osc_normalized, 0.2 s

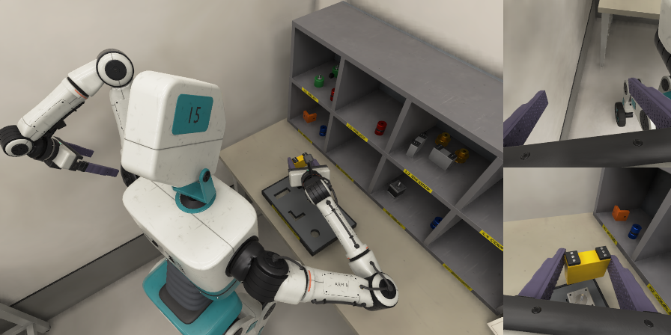R 503 -31 958, 61 63 -48, 72 -69 0, 67. L -1 401 1101, 53 2 -85, 4 -100 0, 128. Camera -141 -409 1847, 45 44 -78, 65 -76 -5

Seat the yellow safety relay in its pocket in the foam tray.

[-0.252, 0.076, -0.074, 0.004, -0.007, 0.090, 0.11, 0.000, 0.000, 0.000, 0.000, 0.000, 0.000, -1.00]
